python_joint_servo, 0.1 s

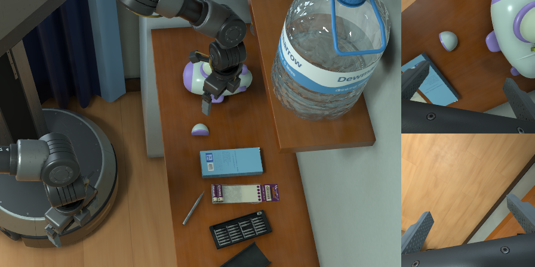R joints 114 33 -119 94 -73 19 149, 562 -293 232, 0 0 -100, 0 100 0, 110. L joints 111 -23 139 88 50 20 -153, 586 238 145, 0 0 -100, 0 100 0, 110. Torso joints 886. Camera 1043 -600 1691, -24 41 -88, 79 61 7
right.servo_j([1.982, 0.572, -2.085, 1.635, -1.266, 0.325, 2.595])
right.gripper.move(0.110)
left.servo_j([1.935, -0.410, 2.430, 1.535, 0.872, 0.357, -2.677])
left.gripper.move(0.110)
torso.move(0.886)

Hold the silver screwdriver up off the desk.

right.servo_j([1.970, 0.562, -2.080, 1.632, -1.245, 0.312, 2.565])
right.gripper.move(0.070)
left.servo_j([1.931, -0.396, 2.439, 1.519, 0.882, 0.327, -2.690])
left.gripper.move(0.070)
